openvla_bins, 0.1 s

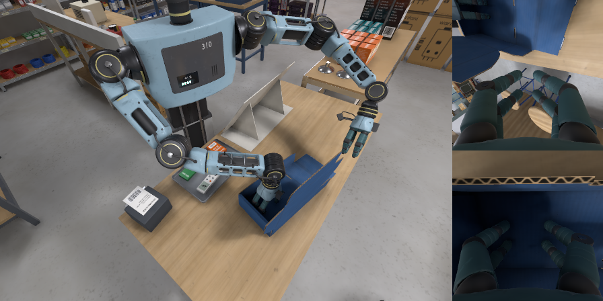R 158 199 818, 6 67 74, 78 -49 38, 52, tips 19 -35 131, 19 33 131, -19 32 131, -19 -35 131. L 464 4 793, -26 93 25, 63 -4 77, 16, tips 19 16 131, 19 -16 131, -19 -16 131, -19 16 131. Base. Camera 1566, -6 -67 -74

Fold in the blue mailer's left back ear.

128 128 128 128 128 128 129 128 128 128 128 128 128 128 128 128 128 128 128 128 128 128 128 128 128 35 128 128 128 128 128 128 128 128 128 128 128 128 128 128 128
